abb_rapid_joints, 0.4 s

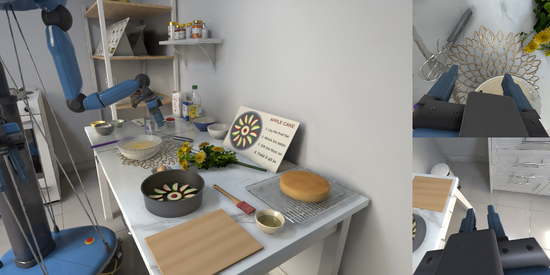R joints 26 -6 129 0 -77 0, 480 -410 252, 65 -31 -70, -43 -90 0, 25. L joints 28 -3 116 1 -93 -6, 437 401 151, 31 15 -94, 37 -93 -2, 86. Torso joints 729. Base. Camera 970 -737 502, -23 91 -34, 97 24 0
T_ROB_R: MoveAbsJ [25.9,-6.3,128.7,0.2,-76.5,-0.2], vmax, fine, tool0;
T_ROB_R: g_MoveTo 25.4;
T_ROB_L: MoveAbsJ [27.9,-2.6,115.7,0.9,-93.2,-6.0], vmax, fine, tool0;
T_ROB_L: g_MoveTo 85.8;
Set_torso [729.2];
Set_base [0.0,0.0,0.0];

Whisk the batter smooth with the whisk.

T_ROB_R: MoveAbsJ [26.1,-6.3,128.7,0.4,-76.5,-0.3], vmax, fine, tool0;
T_ROB_L: MoveAbsJ [33.4,18.3,85.9,1.0,-96.8,-26.3], vmax, fine, tool0;
T_ROB_L: g_MoveTo 45.6;
Set_base [0.1,0.0,0.0];
